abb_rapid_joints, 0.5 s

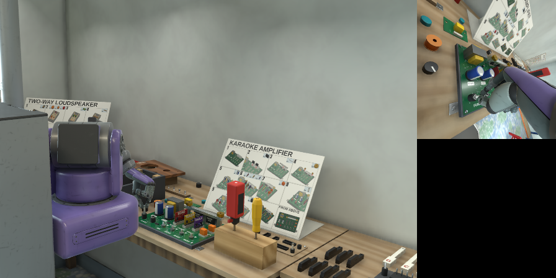R joints -47 76 34 -37 -92 90, 445 258 68, -19 -19 -96, 71 -70 0, 0, tips 20 41 122, 22 57 121, 6 29 74, -8 26 70, -18 29 63. Torso joints 690. Base. Camera -558 -982 646, 72 67 -21, 69 -73 3
MoveAbsJ [-46.5,76.1,33.7,-36.5,-91.8,89.8], vmax, fine, tool0;
g_MoveTo 0.0;
Set_thumb [20.3,41.1,122.0];
Set_index [21.7,56.6,121.3];
Set_middle [5.5,28.9,74.0];
Set_ring [-7.9,26.2,70.0];
Set_little [-17.6,28.7,63.1];
Set_torso [689.9];
Set_base [0.0,0.0,0.0];

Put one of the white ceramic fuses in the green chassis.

MoveAbsJ [-46.5,75.1,36.2,-36.5,-91.0,90.4], vmax, fine, tool0;
Set_thumb [21.7,50.8,118.3];
Set_index [20.9,48.8,118.7];
Set_middle [5.8,29.3,73.8];
Set_ring [-8.3,26.5,68.3];
Set_little [-17.3,29.3,65.0];
Set_base [-0.1,-0.2,0.0];
